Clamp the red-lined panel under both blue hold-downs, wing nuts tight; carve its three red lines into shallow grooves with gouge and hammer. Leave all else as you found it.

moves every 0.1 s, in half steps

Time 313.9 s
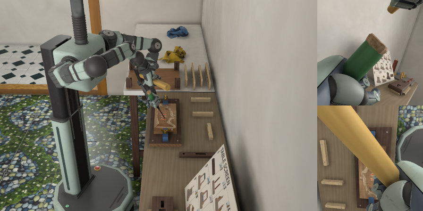C533 R502719643575535556474594476000t493533601i517534557m504534555r492532552e436665574 L486764650461520410416531544000t510463602i517468559m505469557r492470549e493719747

Ri502504501m499501496 L508500500
R523528501i501503498m500501495r501501495 L510510499
R569640511i500501496m500501494r501501494 L500506500
R581692516
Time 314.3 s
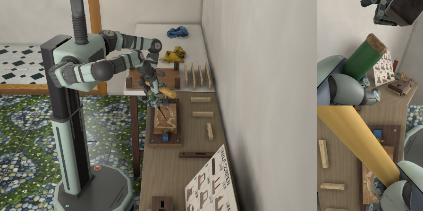C533 R513738645575536556473593476000t493533601i518535557m504533554r492531551e443672577 L488765650460520410416531544000t510463602i517468559m505469557r492470549e493719747

R501520501 L497500500
R419330484i499501495m501501500r499501499e430408466 L497498500
R417336485i498500494m501502500r498502499e434414473 L494494502
R461436495i498501494m501503499r498501496 L494488502
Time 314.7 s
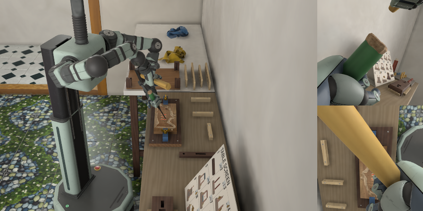C533 R503719643575535556474594476000t493533602i517533555m505534555r491532552e437665574 L487764650460520410416531544000t510463602i517468559m505469557r492470549e493719747

Ri498501494m501503498r498501495 L503498500
R521528503i500501494m501502497r499501494 L507510499
R567640512i501501495m500502496r500501494
R584692516 L497500500
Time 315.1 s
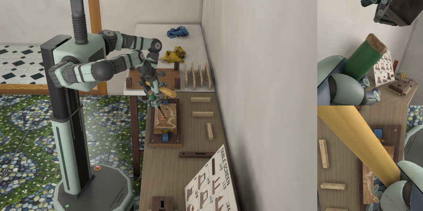C533 R511731645575535556474594476000t493533601i516533554m505534555r490531550e443672577 L488765650460520410416531544000t510463602i516468559m505469557r492470549e493719747

R503520500
R417328482i501503499m499501499r501502500e428406465 L494496500
R410336486i501504501m499501498r502503501 L482486500
R448442496i501505502m499501497r502504499 L476478500
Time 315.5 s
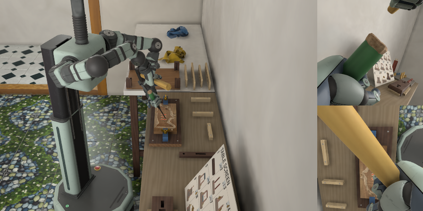C533 R503719644575535556474594476000t493533601i517534556m504534555r492532552e437665574 L487763650460520410416531544000t510463602i516468559m505469557r492470549e493719747

R489528502m499501496r502503498 L477490499
R505566503i501503499m500501495r502501495 L480506499
R507556505i501501496m500501494r500501494 L483512499
R501530501 L489510499
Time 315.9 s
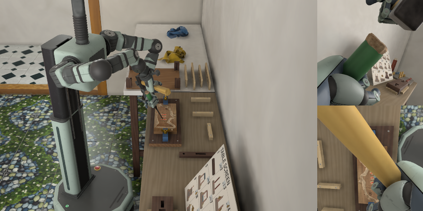C533 R505730645575535556474593476000t493533601i518535557m504533554r493532552e440670574 L484765650460520410416530544000t510463602i516468559m505469557r492470549e492720747

Ri499500494m501501499r497500495 L490504501
R492498500i498500494m501502499r497501494
Ri498501494m501503498r497501494
Ri498501494r498501494
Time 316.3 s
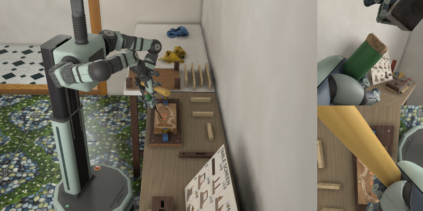C533 R504731645575535556474594476000t493533601i516534556m505534555r490531551e440671574 L483765650460520410416531544000t510463602i516468559m505469557r492470549e492721747

Ri499500494m501502497r500501494
Ri501500494m500502496r503501494
R479466495506504498500 L497496500501500501500
R451418487512508489500 L494492500503502503500
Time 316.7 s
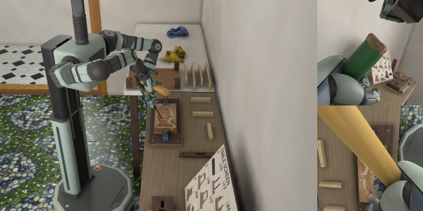C533 R502726644578532555477595478000t493532602i517533554m505533555r492530550e439670573 L483765650460520411416530545000t510463602i516468559m505469557r492470549e492720747

R450418486513506491500 L492494500
R471458491 L492502500501500499500
R528566504e538550506 L496506498
R592694520e593632527
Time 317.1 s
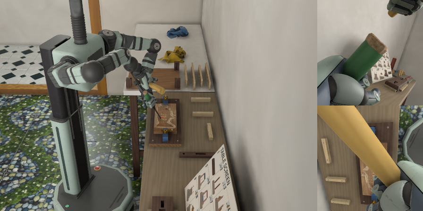C533 R502729644579526555480596483000t493532602i517533554m505533554r492530549e435669569 L481765650460521411416529545000t510463602i516468559m505469557r492470549e492720747

R567648512e565600522 L506502500
R466428492e467452490
R410310481i501504500m499501499r498505502e418382474 L493494501
R431372489500502500500i501505502r498505502 L490488501
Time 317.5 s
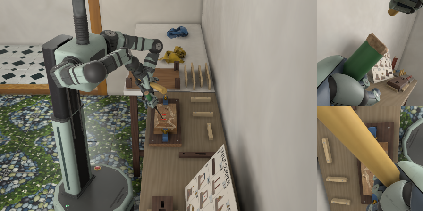C533 R498719642580526555480597483000t493532602i517533555m504534555r492531551e434669569 L483765650460522411416530545000t510463602i516468559m505469557r492470549e492720747

R481462493m499501498 L499490499
Ri501504500m500502496 L510504496
R541560504i501502498m500501495r501501495 L510512496
R584678516i501501495m501501494r502501494
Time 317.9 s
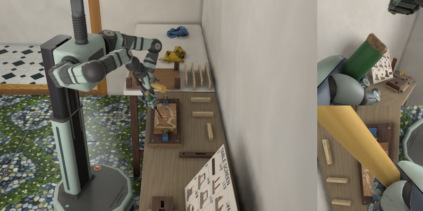C533 R504727643580527554480596483000t493533601i518535557m504534555r491533553e435669569 L484765650460521411416529545000t510463602i516468559m505469557r492470549e492720747

R563656514i500500494m501500498r501499495
R469446495i499500494m501500498r501499495e475474487
R415314482i498500494m501501498r500500494 L496494501
R436368488i498501494m500502496r500501494 L496490501
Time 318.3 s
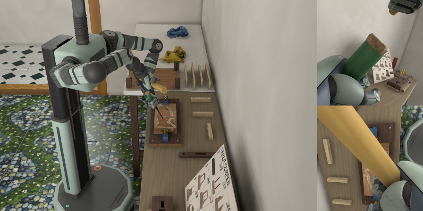C533 R500719642580526554480596483000t493532602i516533555m505533555r492530550e434669569 L484765650460522411416529545000t510463602i516468559m505469557r492470549e493719747

R479460495r500501494 L501490499
R509496498r499501494 L509502498
R538560504 L509510498
R583678518
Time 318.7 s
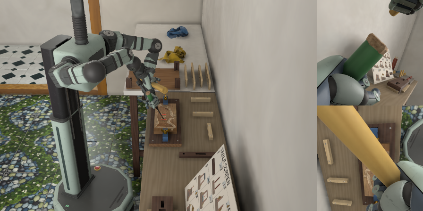C533 R505727643580527554480596483000t493532602i516533554m505533554r491530549e435669570 L485765650460521411416529545000t510463602i516468559m505469557r492470549e493719747

R564656515
R469446495e477474486
R413314481i503503499m500501499r500504503 L496494501
R436366488i503504501r501505502 L494488502
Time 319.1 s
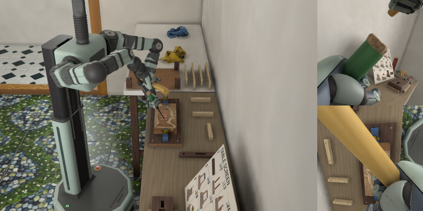C533 R501719642580526554480596483000t493532602i517533555m505533555r491530550e435669569 L485765650460522411416529545000t510463602i516468559m505469557r492470549e493719747

R480460496i503505502m500502498r501505502 L500490500
Rm500502497r501505501 L510504499
R537558505i501503498m500502495r501503498 L509510498
R584678516i499501495m500501494r501501494
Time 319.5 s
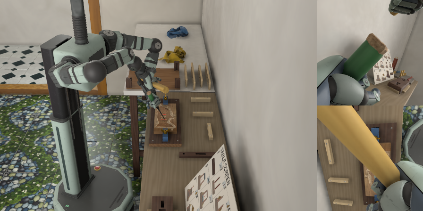C533 R506727643580527554480596483000t493533601i519536558m505534555r493533554e435669570 L486765650460521411416529545000t510463602i516468559m505469557r492470549e493719746

R566658514
R469446495e475476484 L499500501
R412316482i499500494m500501499r497500496 L497496503
R433368490i499500494r497500494 L493490504
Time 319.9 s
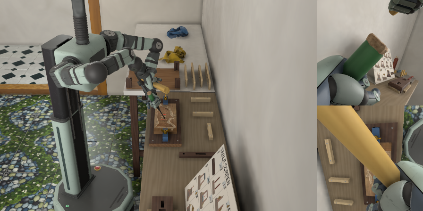C533 R502719642580526554480596483000t493533602i517534556m504533555r492532551e435670570 L486765650460522411416529545000t510463602i516468559m505469557r492470549e493719747

R476460497m500502499r497501494 L496490501
Ri499501494m500502498r498501494 L507504499
R537560505i500501494m500502497r499501494 L509510498
R584678516i500501495r501501494
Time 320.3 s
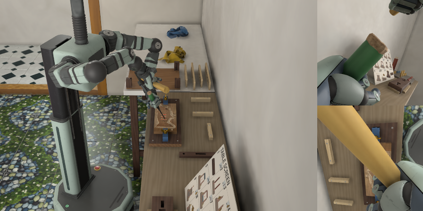C533 R507727643580527554480596483000t493532601i516533555m504533555r490531550e436670570 L487765650460521411416529545000t510463602i516468559m505469557r492470549e493719747

R566658514
R471446494e477474486
R413314484i501503499m500501499r501503502 L496494501
R434366492i502504501m500501498r501505502 L496490504
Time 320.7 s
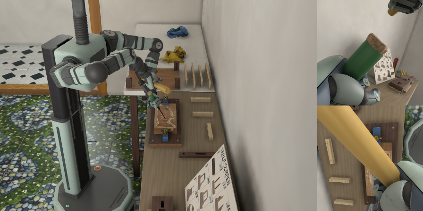C533 R503719642580526554480596483000t493532602i517533555m504534555r491530550e436670570 L487765650460522411416529545000t510463602i516468559m505469557r492470549e493718747

R480460499i502505501m501501497r502505502 L501490504
Rm501501495 L510504502
R538560504i501503498r501502496 L507510499
R584678516i500501496m500501495r500500494 L499504499
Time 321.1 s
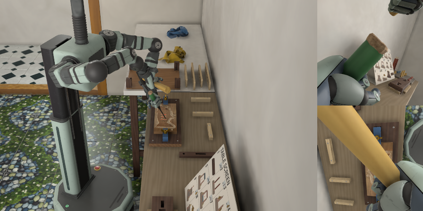C533 R508727643580527554480596483000t493533602i518535557m505534555r493533553e437670571 L488765650460521411416529545000t510463602i516468559m505469557r492470549e493718747

R564656515
R469446495i499500495m499501499r498499495e478474487
R409316482i498500494m499501499r497500495 L493492501
R421368490i497501494m499502498r497501494 L483484502
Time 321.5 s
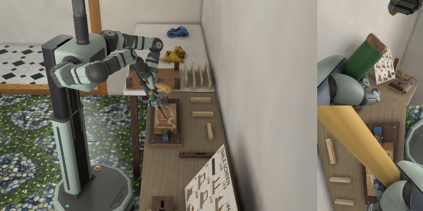C533 R503719642580526554480596483000t493533601i517533555m504533555r491531551e437670571 L488764650460522411416529545000t510463602i516468559m505469557r492470549e493718747

R463474498i498501494m500502497r498501494 L477482502
R497546505r499501494 L476496500
R508566506i501501495m501502496r501501494 L477508499
R507548505 L486512499
